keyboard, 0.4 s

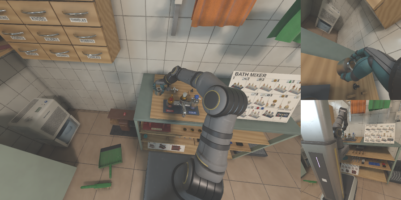R 59 552 538, 0 100 0, -80 0 60, 46, tips 12 10 104, 18 69 105, 3 68 105. Base. Camera 1405, 0 77 63, 100 0 0

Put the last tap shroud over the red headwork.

> d32 r75 s33 e3 x15 thumb 1 7 -1 index 0 -4 0 middle 0 -2 0
